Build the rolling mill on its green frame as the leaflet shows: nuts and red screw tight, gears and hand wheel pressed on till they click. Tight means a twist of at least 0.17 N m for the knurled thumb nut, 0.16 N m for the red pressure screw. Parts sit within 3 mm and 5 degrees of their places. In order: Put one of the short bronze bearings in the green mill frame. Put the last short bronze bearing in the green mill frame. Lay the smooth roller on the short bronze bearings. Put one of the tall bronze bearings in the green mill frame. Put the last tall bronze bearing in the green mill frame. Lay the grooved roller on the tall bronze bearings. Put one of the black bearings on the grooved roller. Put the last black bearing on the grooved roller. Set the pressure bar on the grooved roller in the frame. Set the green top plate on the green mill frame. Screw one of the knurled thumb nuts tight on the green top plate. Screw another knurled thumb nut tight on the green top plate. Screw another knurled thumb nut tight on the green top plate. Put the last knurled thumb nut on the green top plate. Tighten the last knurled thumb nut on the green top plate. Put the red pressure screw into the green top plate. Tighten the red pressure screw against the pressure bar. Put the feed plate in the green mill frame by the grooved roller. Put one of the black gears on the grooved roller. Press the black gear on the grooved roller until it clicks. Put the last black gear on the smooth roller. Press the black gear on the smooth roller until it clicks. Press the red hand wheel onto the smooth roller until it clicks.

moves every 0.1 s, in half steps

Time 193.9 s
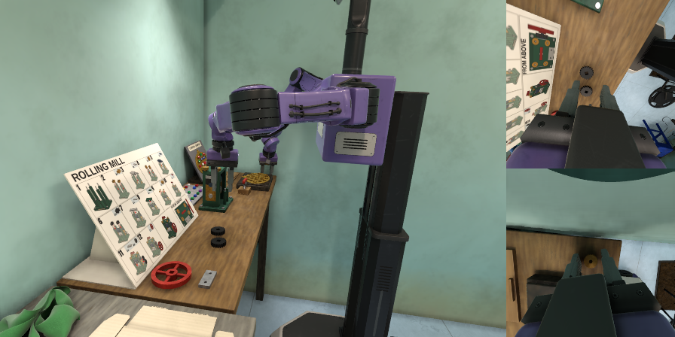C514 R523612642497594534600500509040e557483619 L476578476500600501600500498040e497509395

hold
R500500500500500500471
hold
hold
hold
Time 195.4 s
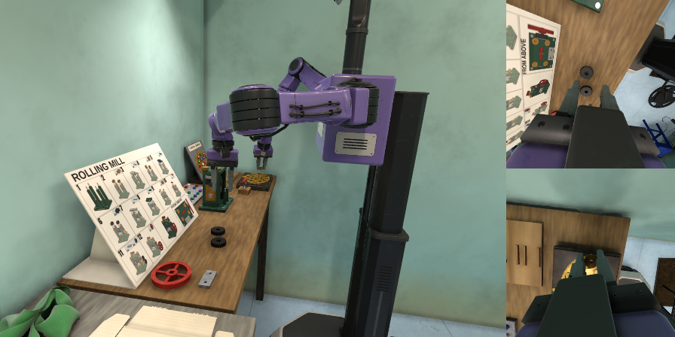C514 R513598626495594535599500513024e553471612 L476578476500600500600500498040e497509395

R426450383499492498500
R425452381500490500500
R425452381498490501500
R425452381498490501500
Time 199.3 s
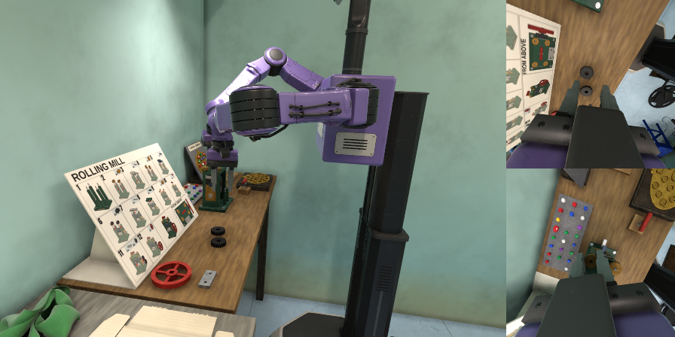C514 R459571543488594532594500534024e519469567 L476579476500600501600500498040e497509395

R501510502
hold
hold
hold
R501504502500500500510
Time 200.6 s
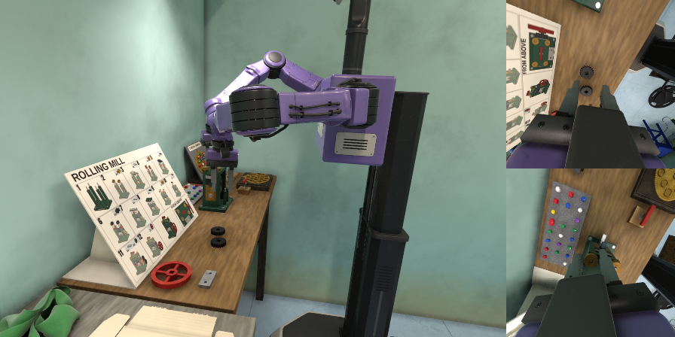C514 R460572542494598519594499534034e519472573 L476578476500600501600500498040e497509395

R504506494457500485500
R502504495466500490500
R501504497478500494500
hold
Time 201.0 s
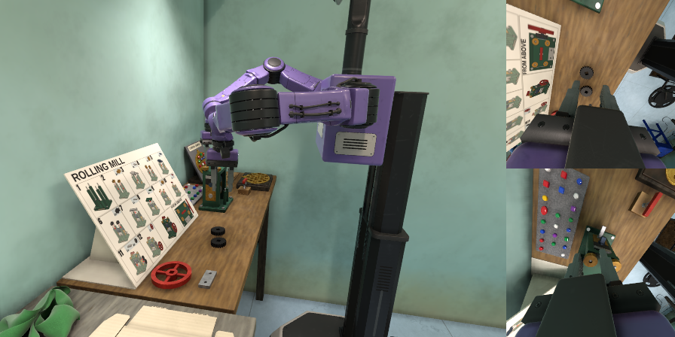C514 R460573542500600501594500534034e520477583 L476578476500600501600500498040e497509395

hold
hold
hold
R500498500500516500483
R500500500500534500500
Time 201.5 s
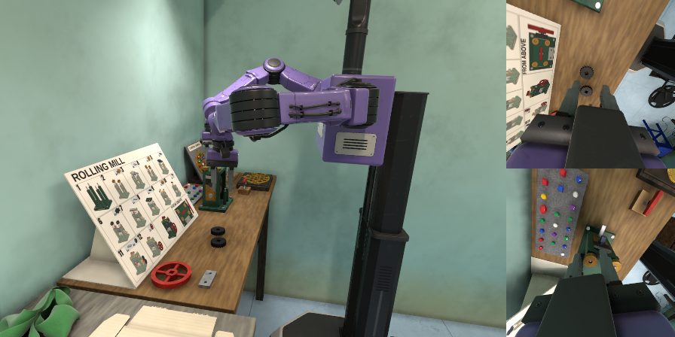C514 R460573542500600500594500533029e520477584 L476578476500600501600500498040e497509395

R500500500500566500500
R502500499500594500500e499488487
R502500499500614500500
R502500499500622500500
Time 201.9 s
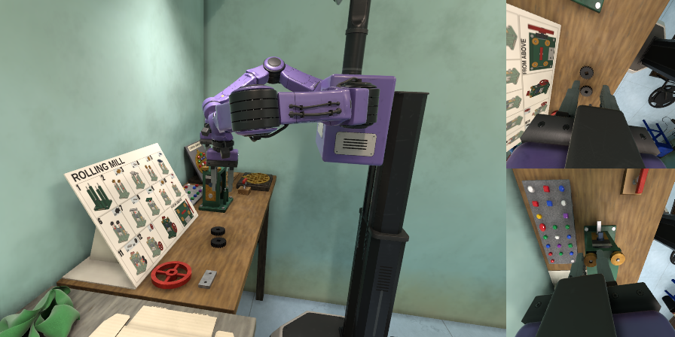C514 R460573542500600500600500491024e520476582 L476578476500600501600500498040e497509395

R502498499500624500504
R502498499500626500500
R502498499500626500500
R502498499500626500500e499484481
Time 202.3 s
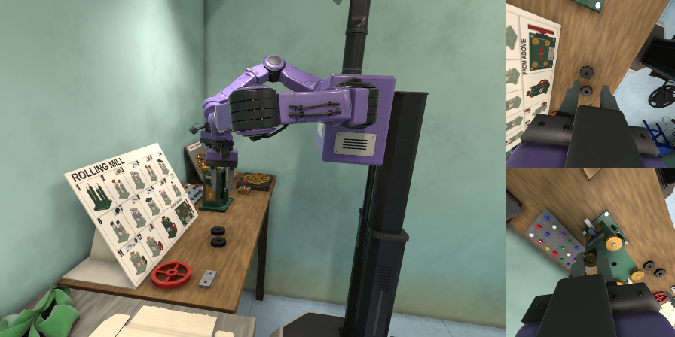C514 R460573542500600500572500431024e520475581 L476579476500600501600500498040e497509395

R502498499500620500500
R502498499502610499510
R503500492502578499503
R506502489502546499500
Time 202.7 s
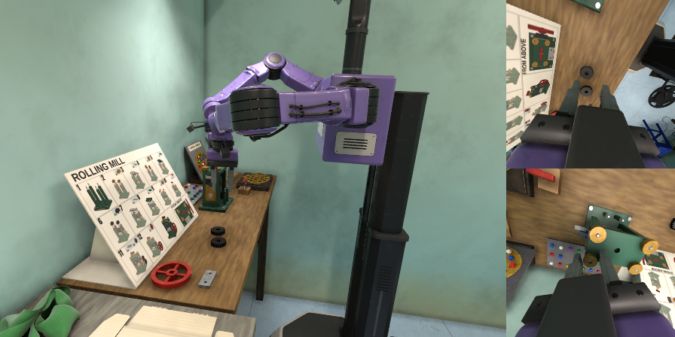C514 R460573541500600500520500402034e520472578 L476578476500600501600500498040e497509395

R530502499
R549502509
R525502514
R479500513
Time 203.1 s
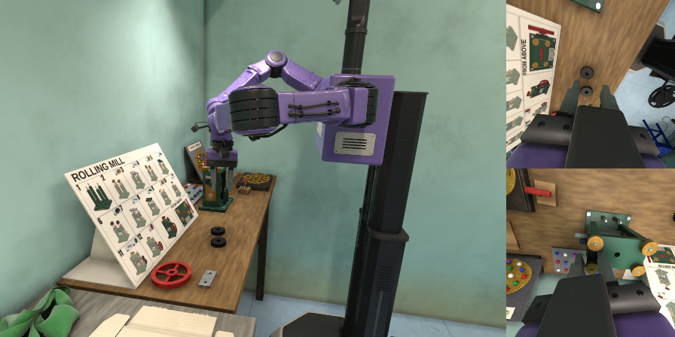C514 R465574542500600501511501401027e522470579 L476579476500600500600500498040e497509395

R434500501
R421502486
R459502484
R519502484
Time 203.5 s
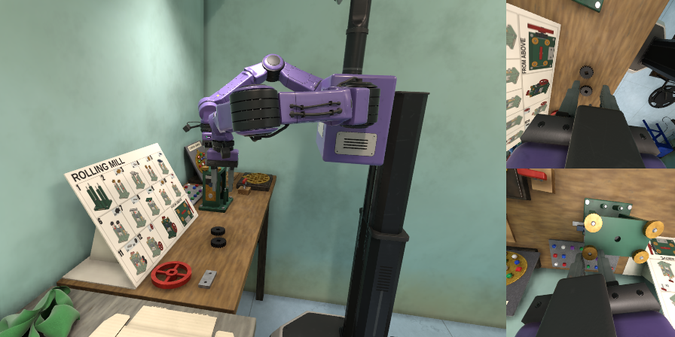C514 R455574541501600501512501401027e518475576 L476579475500600501600500498040e498509395

R568498499e528464521
R584496512e537458533
R543496515498500501500e522478522
R482496514
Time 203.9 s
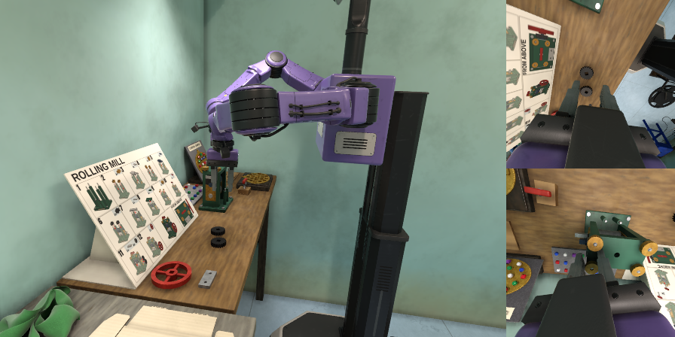C514 R465573542500600500512500401027e522470579 L476578476500600500600500498040e497509395

R432500501
R419504487
R461502483
R520502486
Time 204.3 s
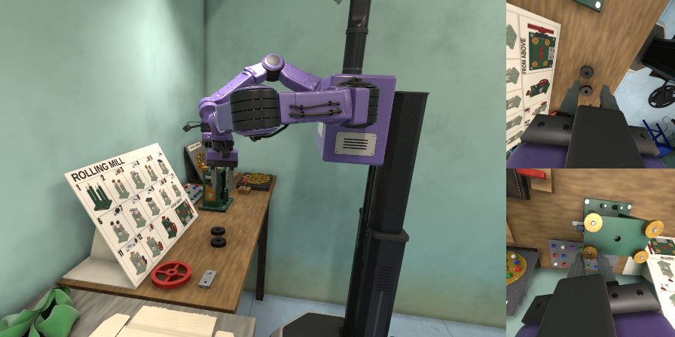C514 R456573542500600500512500401027e518475576 L476579475500600501600500498040e498509395

R568498499
R582496512
R543496515
R482498514
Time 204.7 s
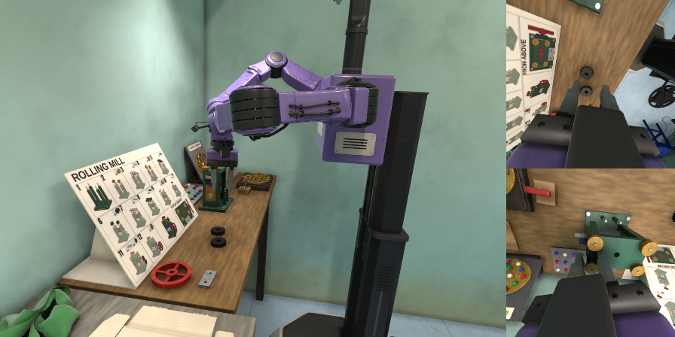C514 R465573542500600500512500401027e522470580 L476578476500600500600500497040e497509395

R432502501
R419504487
R461504483e481514469
R520502486
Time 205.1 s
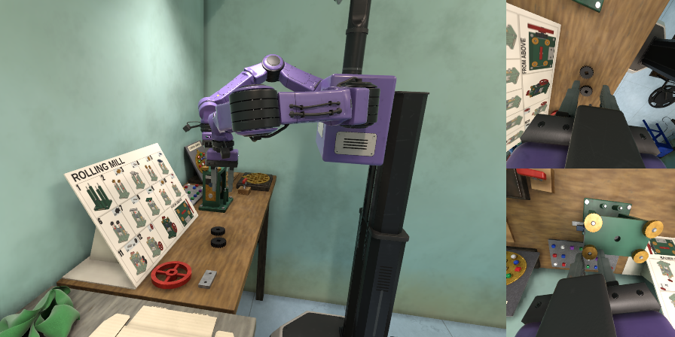C514 R455574541501600500512500401027e518475576 L476579475500600501600500498040e498509395

R568498499
R582496512
R541496516
R482498514
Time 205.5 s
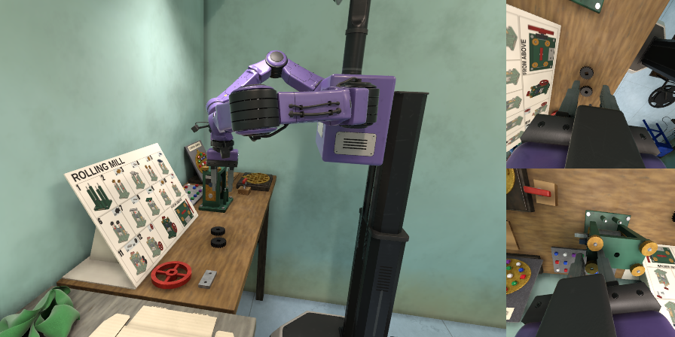C514 R465573542500600500512500401027e522470580 L476578476500600500600500497040e497509395

R432500501
R419502487
R461502483
R517502484
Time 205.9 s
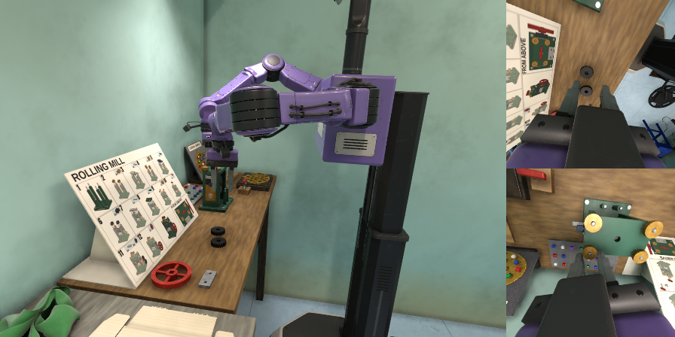C514 R455573541501600500512500401027e518475576 L476579475500600501600500498040e498509395

R568500499
R582498512e536458531
R543496515
R484498513
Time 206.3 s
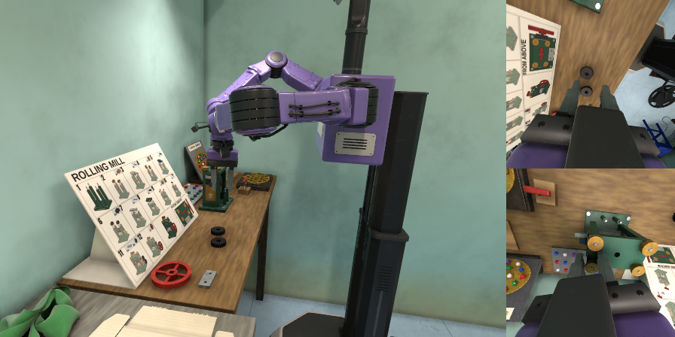C514 R465573542500600500512500401027e522470580 L476578476500600500600500498040e497509395

R434500501
R419504485
R459502484
R518502486
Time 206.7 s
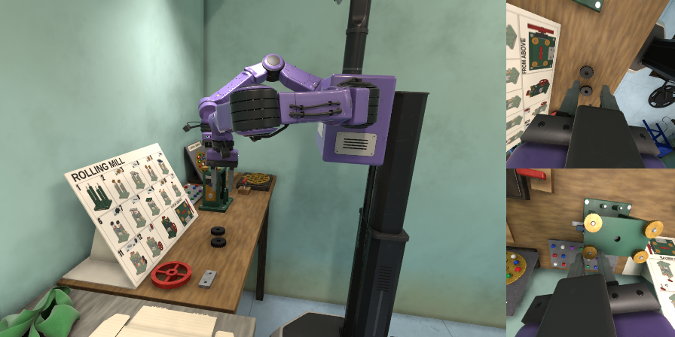C514 R455574541501600500512500401027e518475576 L476579475500600501600500498040e498509395

R568498499
R583496514
R543496515
R482498514
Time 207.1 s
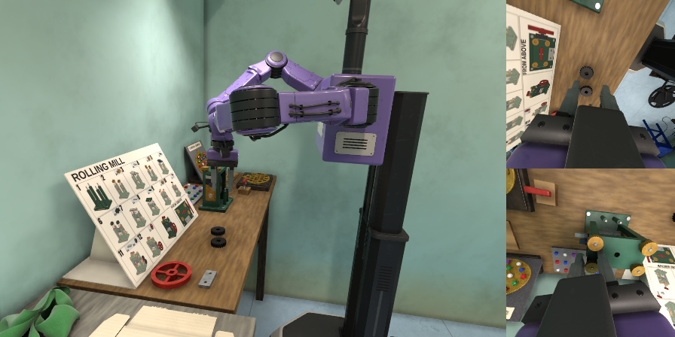C514 R465573542500600500512500401027e522470580 L476578476500600501600500497040e497509395

R434502501e472530472
R419502487
R461502483
R518502486
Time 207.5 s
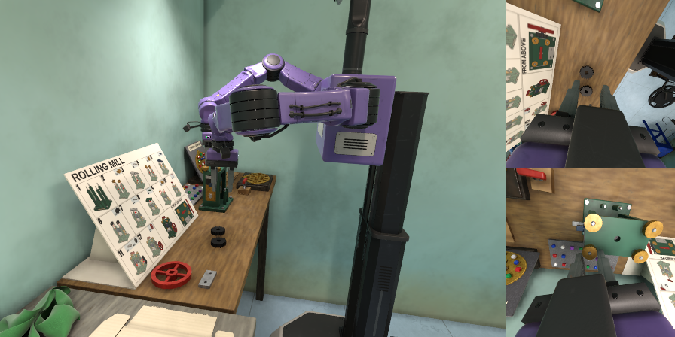C514 R455574541501600500512500401027e518475576 L476579475500600501600500498040e498509395

R568500499
R582496512
R543496515
R482498514
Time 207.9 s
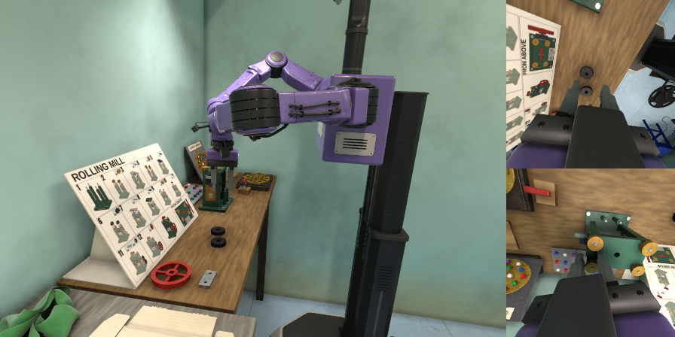C514 R465573542500600500512500401027e522470580 L476578476500600500600500497040e497509395

R432500501
R419502487
R459502488
R514502492e504488494
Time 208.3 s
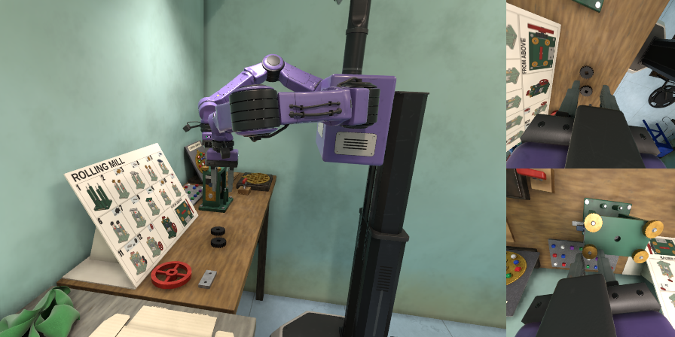C514 R455574541501600500512500401027e518475576 L476579475500600501600500498040e498509395

R540500497
R534496499
hold
hold
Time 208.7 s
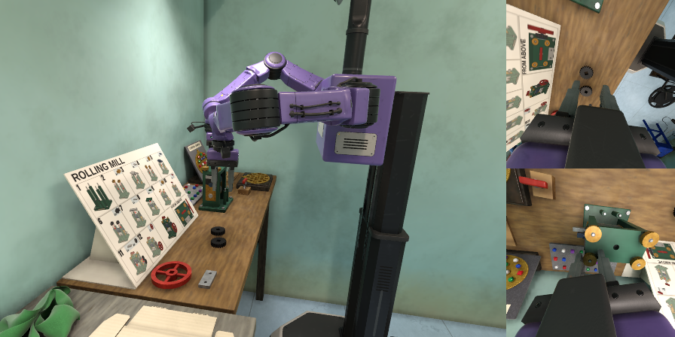C514 R460573541500600500512500401027e520472577 L476578476500600500600500498040e497509395

hold
hold
R501500493
R507500491
R532500498
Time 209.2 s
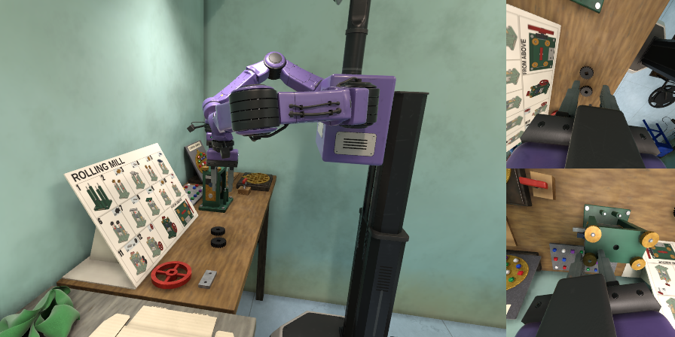C514 R460573541500600500512500401028e520472577 L476578476500600500600500498040e497509395

R551500510
R525500514
R479498513
R434498501
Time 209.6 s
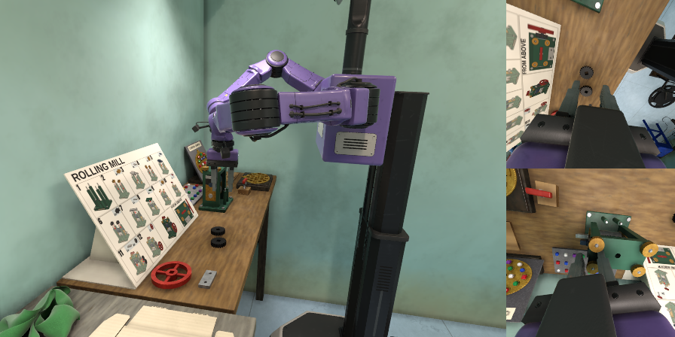C514 R464573543500600500512500401027e522471580 L476578475500600501600500498040e497509395

R419502487
R459502484
R517502484
R566500499
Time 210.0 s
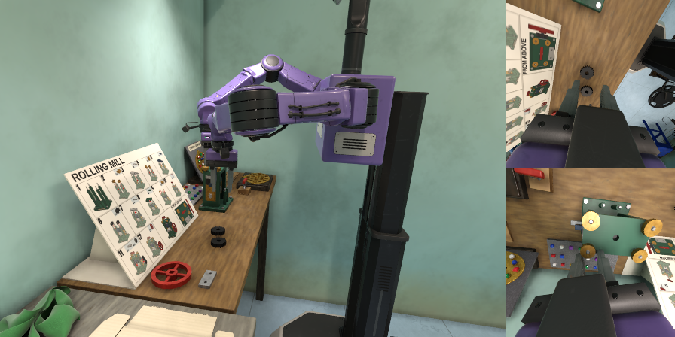C514 R455574541501600500512500401027e518475576 L475579475500600501600500498040e497509395

R583496514e535456529
R543496515e520478518
R484496513
R433502499
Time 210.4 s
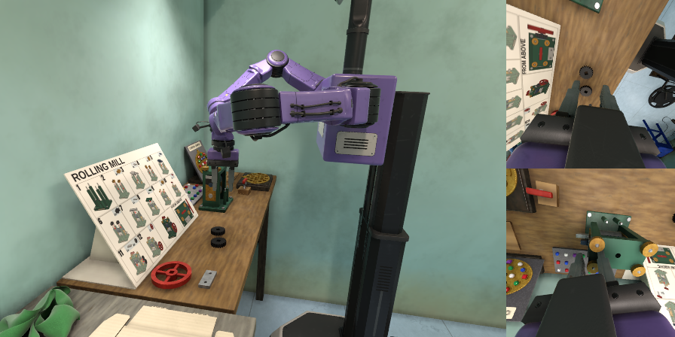C514 R464573543500600500512500401027e522470579 L476578476500600501600500498040e497509395

R419504487
R459502488
R514500492
R539498500
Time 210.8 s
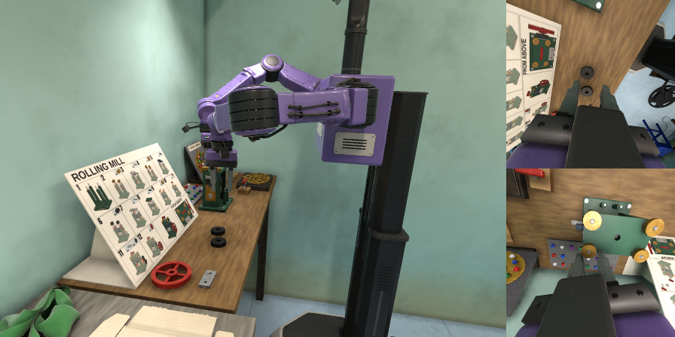C514 R456574541501600500512500401027e518474576 L475579476500600500600500498040e497509395

R534496504501502502485
R515498505500516500500
R506500500499532498500
R506500500499554498500
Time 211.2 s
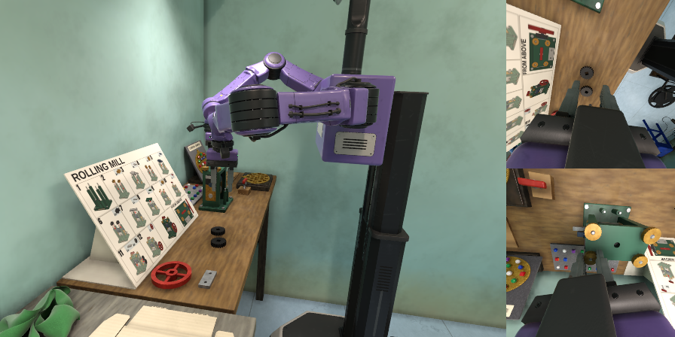C514 R459573542500600500506500400023e520472578 L475579476500600501600500498040e497509395

R506500500500570500500e500488485
R506500500500578500500
R506500500500580500500
R506500498501586497500
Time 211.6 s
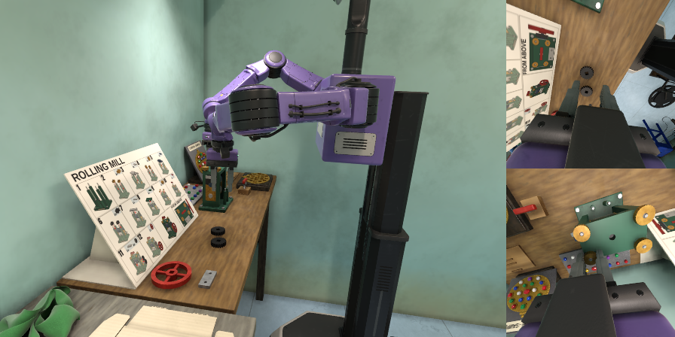C514 R459573542499600500469500405023e520471576 L476579476500600500600500498040e497509395

R506500498501590497500
R502498499500492500500
hold
hold
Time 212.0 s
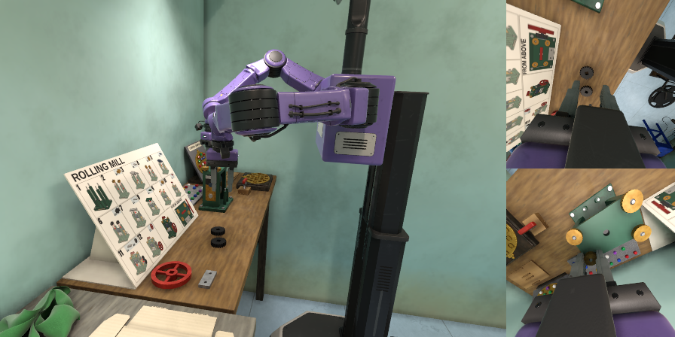C514 R460573542500600500453500411023e520470575 L476579476500600501600500498040e497509395

hold
hold
R500498500500506500500
R500498500500516500500
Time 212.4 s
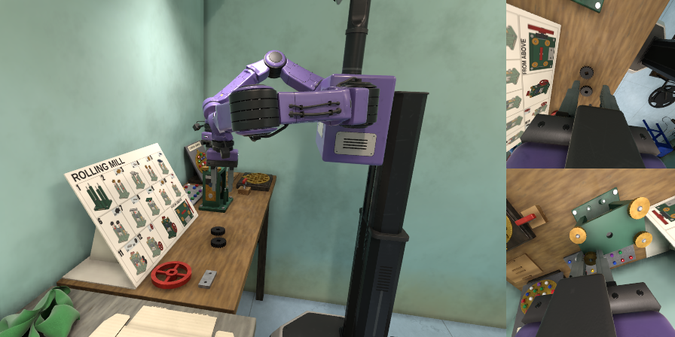C514 R460573542500600500461500408023e520471576 L476579476500600501600500498040e497509395

R500498500500524500500
R500498500500528500500e501492491
R500498500500522500500
hold
